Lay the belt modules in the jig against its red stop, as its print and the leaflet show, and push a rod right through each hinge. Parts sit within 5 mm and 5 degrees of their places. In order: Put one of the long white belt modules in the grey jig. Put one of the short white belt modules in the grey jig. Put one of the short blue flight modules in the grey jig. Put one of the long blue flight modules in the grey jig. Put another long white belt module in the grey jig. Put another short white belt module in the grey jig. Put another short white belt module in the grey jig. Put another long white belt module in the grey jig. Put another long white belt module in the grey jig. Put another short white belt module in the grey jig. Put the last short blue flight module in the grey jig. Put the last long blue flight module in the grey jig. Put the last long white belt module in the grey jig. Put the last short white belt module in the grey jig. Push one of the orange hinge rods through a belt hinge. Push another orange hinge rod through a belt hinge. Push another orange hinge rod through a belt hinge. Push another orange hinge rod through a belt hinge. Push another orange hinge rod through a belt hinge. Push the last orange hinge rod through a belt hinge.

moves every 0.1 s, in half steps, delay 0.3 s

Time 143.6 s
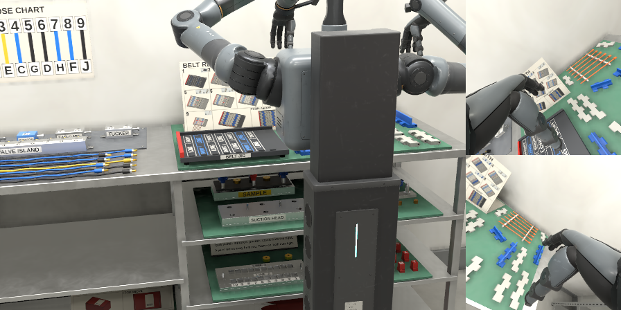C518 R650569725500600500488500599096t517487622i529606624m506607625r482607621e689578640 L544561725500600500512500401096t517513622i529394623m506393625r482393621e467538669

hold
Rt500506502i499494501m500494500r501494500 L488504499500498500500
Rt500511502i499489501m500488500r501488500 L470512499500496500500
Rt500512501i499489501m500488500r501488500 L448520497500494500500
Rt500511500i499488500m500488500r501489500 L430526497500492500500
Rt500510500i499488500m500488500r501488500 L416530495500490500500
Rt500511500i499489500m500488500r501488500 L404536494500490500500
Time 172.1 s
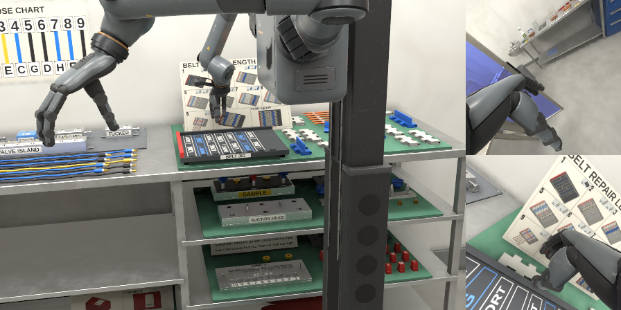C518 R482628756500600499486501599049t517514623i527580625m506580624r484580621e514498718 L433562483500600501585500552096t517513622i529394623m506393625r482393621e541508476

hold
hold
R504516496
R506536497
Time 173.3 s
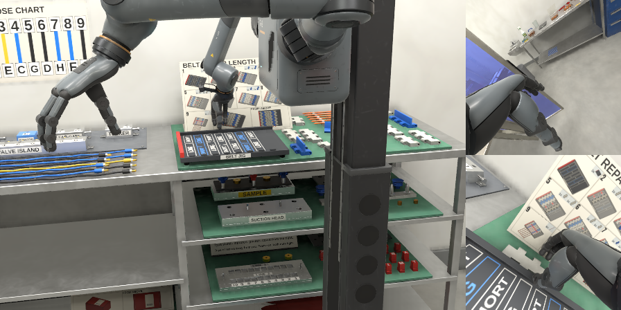C518 R484634754499600496483504598040t517519623i526575625m506575625r485575621e514504721 L434564481500600502585499553096t517513622i529394623m506393625r482393621e541508476

R503508494t500503500 L500500496
R500508500
R498506504t499499500
R500504504
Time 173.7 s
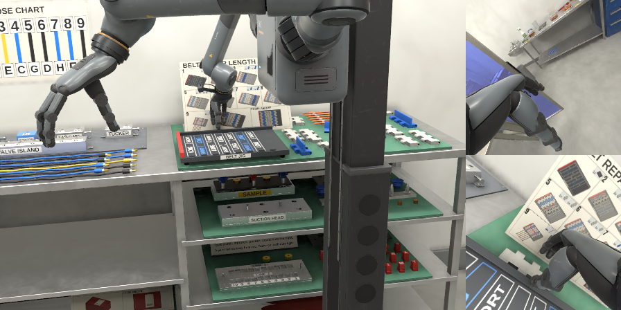C518 R483634756499600498483502598049t518515624i527580625m506580625r484580621e514503720 L433563483500600501585500552096t517513622i529394623m506393625r482393621e541509476

R500502500
R500500500t500501500
R500490500t500501500i500499500m500499500
R500472500t500501500
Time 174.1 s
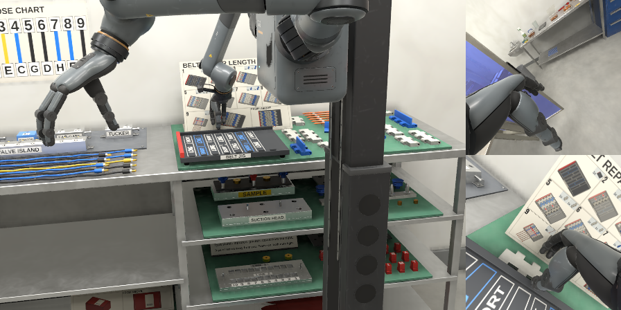C518 R482634757499600498483502598051t517512624i527580625m506580625r484580621e514503720 L433562484500600501585500552096t517513622i529394623m506393625r482393621e541508476

R501460490
R504458476
R506458462
R507456454
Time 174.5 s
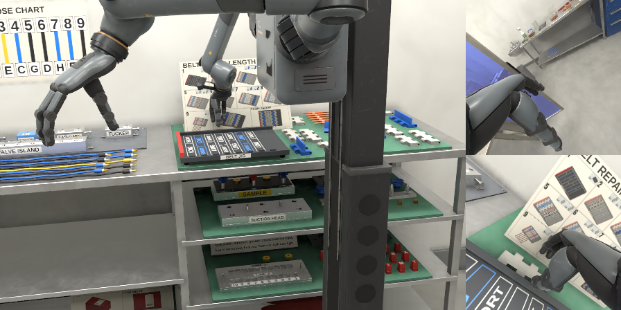C518 R482632757499600498483501598050t517513624i527580625m506580625r484580621e514501719 L433562484500600501585500552096t517513622i529394623m506393625r482393621e541509476

R506468462
R502486482
hold
hold
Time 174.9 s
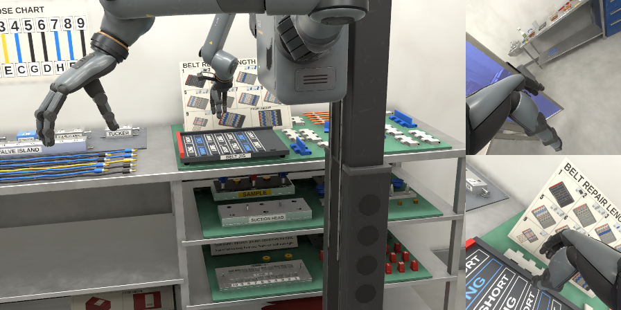C518 R483622749499600499483501598049t517514624i527579625m506580625r484580621e515491714 L433562483500600501585500552096t517513622i529394623m506393625r482393621e541508476

hold
R502500500
hold
hold
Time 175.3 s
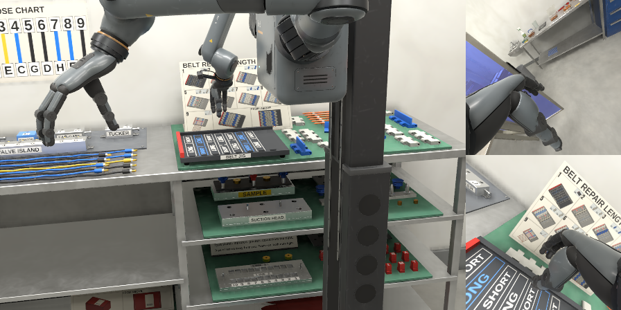C518 R484620747499600499483501598049t517514624i527579625m506580625r484580621e516489712 L433562484500600501585500552096t517513622i529394623m506393625r482393621e541508476

R502500500
hold
hold
hold
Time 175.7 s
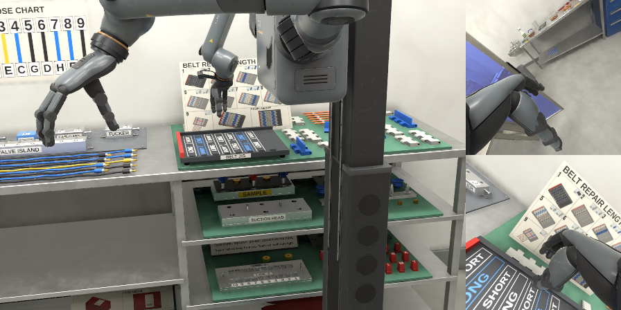C518 R484620747499600499483501598049t517514624i527579625m506580625r484580621e516489712 L433562483500600501585500552096t517513622i529394623m506393625r482393621e541508476

hold
Rt500497501i501504501m500496498r500499500
Rt500489501i501510502m500480488r501485494
Rt500482500i502519501m500467470r503467478
Rt500479498i502518499m500471461r502464459
Rt500484498i501513498m500485468r501476457
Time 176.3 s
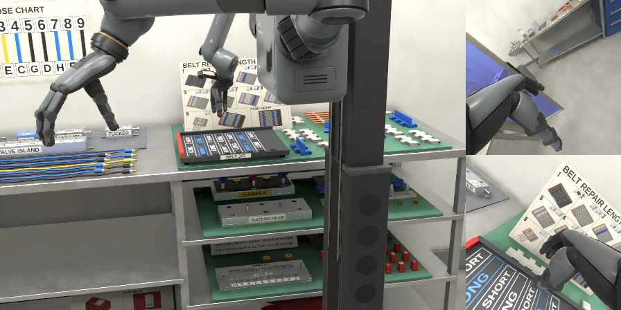C518 R484620747499600499483501598050t517513624i527580625m506579624r484580621e516489712 L433562483500600501585500552096t517513622i529394623m506393625r482393621e541508476

Rt500490498i501507498m500496480
Rr500498488
Rm500500495r500500494
R500500500500504500500t500502501i500498501r500501496
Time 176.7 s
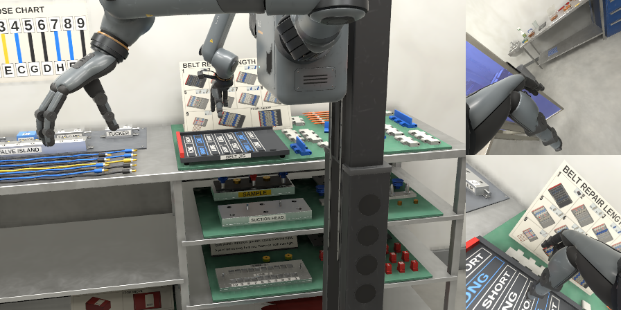C518 R484620747499600499483501598065t517491623i529601625m506544585r487541582e516489712 L433562484500600501585500552096t517513622i529394623m506393625r482393621e541508476

R500500500500524500500t500508502i499492501r500501497
R500500500500548500500t500511502i499489501
R500500500498572500500t500513501i499488500
R498500500498592500500i499489500
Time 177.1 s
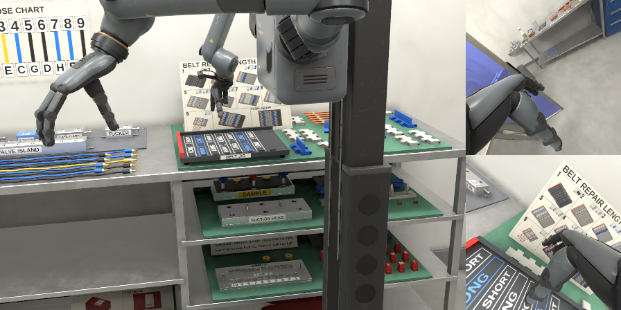C518 R484620747499600499484501599070t517487622i529605624m506544575r487540568e516489712 L433562484500600501585500552096t517513622i529394623m506393625r482393621e541508476

R500500500498602500500t500506500i499489500
R500502500498606500500i499488500
R498500500498608500500t500503498i499489500
R500500500496608498500t500508499i499490500
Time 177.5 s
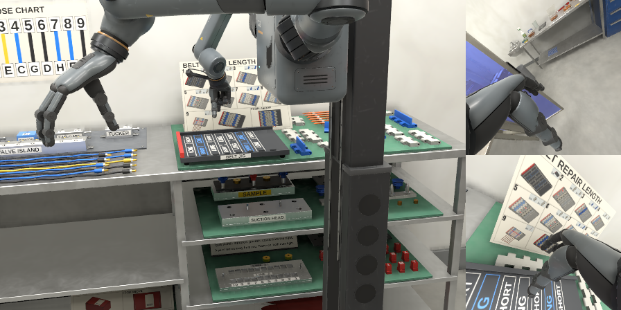C518 R484620747499600499535501594050t517500625i527590625m506544575r487540567e515493715 L433562483500600501585500552096t517513622i529394623m506393625r482393621e541508476

R502502498496608500500t500510500i500495500
R500502498498608500500t500511500i500497500
R500500500498608500500t500510500
R500500500498608500500t500501500i499494499r500500499
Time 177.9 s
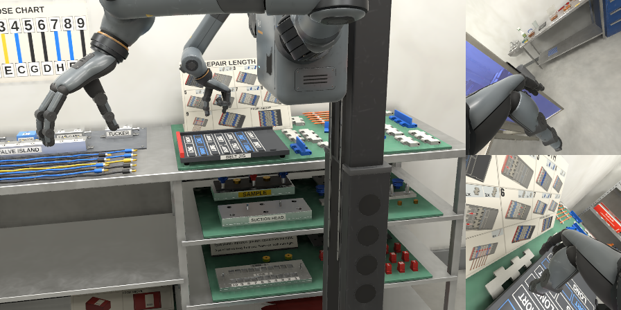C518 R484620747499600499587501549039t517505624i526577625m506544575r487540567e513503720 L433562484500600501585500552096t517513622i529394623m506393625r482393621e541508476

R502500500498608500500t500499500i500499500r500500499
R502500500498606500500t500503500r500499500
R500500502498606502500t500507499i499496499m500500499r500500499
R500500500498606502500t500502500i500501500m500499500r500500501
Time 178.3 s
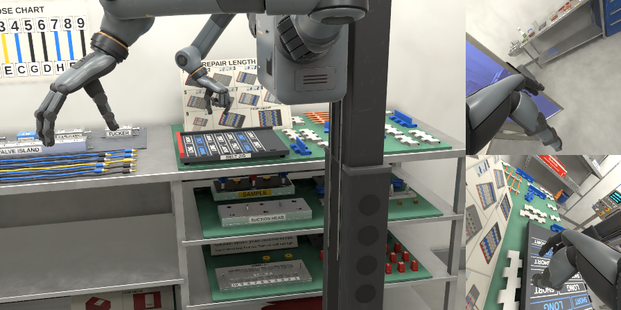C518 R484620747499600499595500469025t517517624i526573625m506544575r487540567e512512723 L433562484500600501585500552096t517513622i529394623m506393625r482393621e541508476

R502500500500608500500t500501500m500500501
R502500500500608500500m500500501r500500501
R502500500500608500500
R502500500500608500500
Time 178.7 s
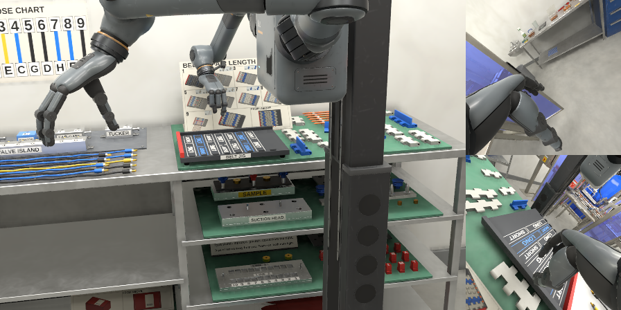C518 R484620747500600498542499409020t517520623i526569624m506544574r487540566e514512724 L433562484500600501585500552096t517513622i529394623m506393625r482393621e541508476

R502500500500608500500
R504500500500606500500
R506500499500590500500e514460483
R504502498502570500500
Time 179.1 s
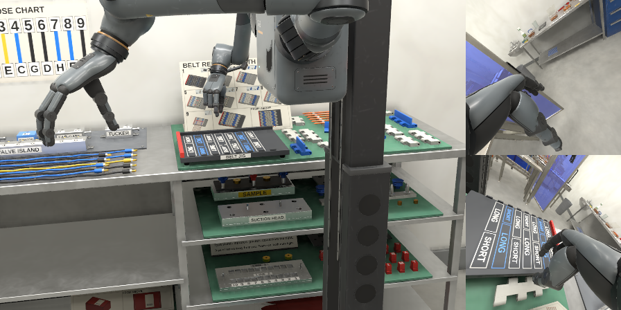C518 R483620747500600498454498411022t517520624i526572625m506544575r487540567e515505721 L433562484500600501585500552096t517513622i529394623m506393625r482393621e541508476

R502504502506542503500
R503506508508522503500
R500508516512516505500
R498510522515518508500
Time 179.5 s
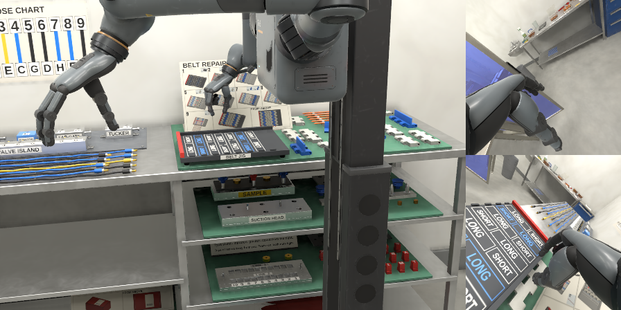C518 R484620747499600498408498460022t517520624i526572625m506544575r487540567e517497718 L433562483500600501585500552096t517513622i529394623m506393625r482393621e541508476

R497512526517522508500
R497514526519524506500
R499514528521526506500
R497516526522526504500
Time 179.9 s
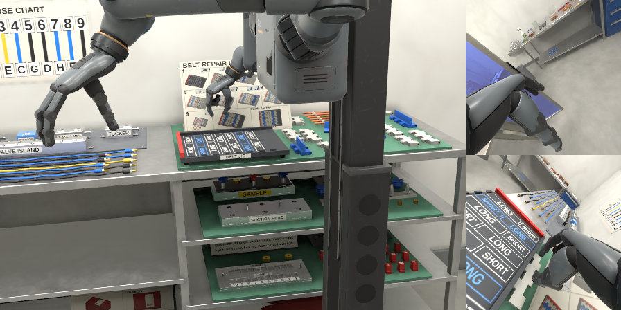C518 R483622751495600507403497475022t517520624i526572625m506544575r487540567e518496717 L433562484500600501585500552096t517513622i529394623m506393625r482393621e541508476

R498520522518522504500
R498522518516518502500
R499530514510512501500
R499536506504504500500
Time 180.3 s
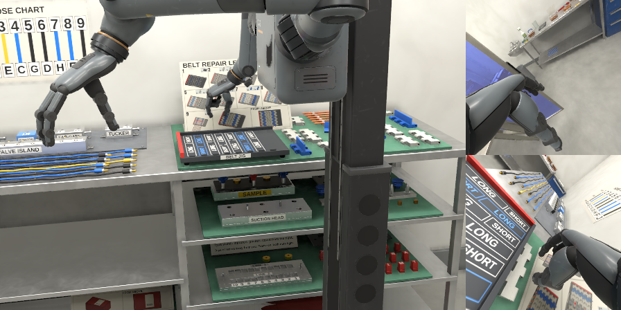C518 R483624757493598521401495491022t517520624i526572625m506544575r487540567e520497718 L433562483500600501585500552096t517513622i529394623m506393625r482393621e541508476

R500524502
hold
hold
hold
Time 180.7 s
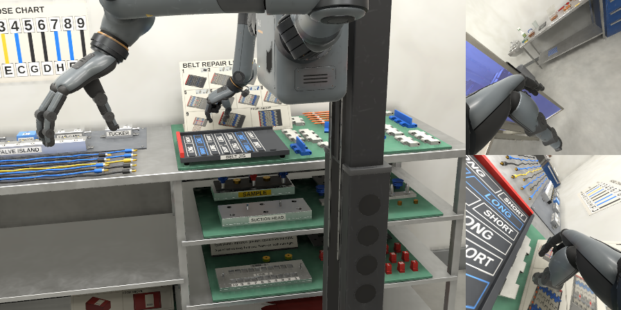C518 R483630761495595530400494502022t517520624i526572625m506544575r487540567e518502721 L433562483500600501585500552096t517513622i529394623m506393625r482393621e541508476

hold
hold
R500500502
hold
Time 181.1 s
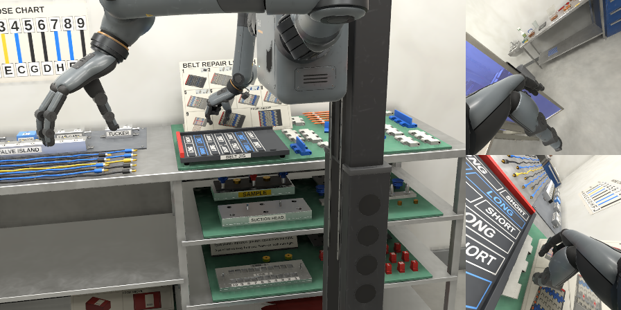C518 R483632761495595531400494502022t517520624i526572625m506544575r487540567e518503721 L433562483500600501585500552096t517513622i529394623m506393625r482393621e541508476

hold
R500500500
hold
R500502500
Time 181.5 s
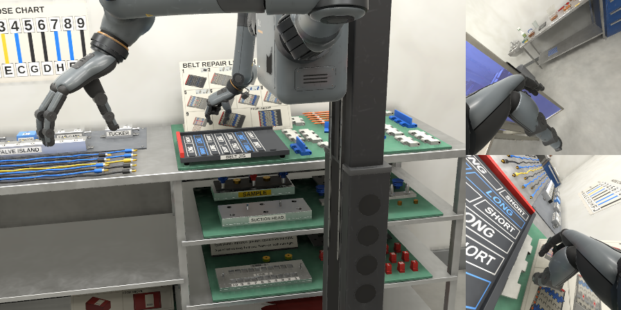C518 R483632761495595531400494502022t517520624i526572625m506544575r487540567e518503721 L433562484500600501585500552096t517513622i529394623m506393625r482393621e541508476

R500516500500502500500
R500530500
R498540500
R500542502
R500538500
R500526500
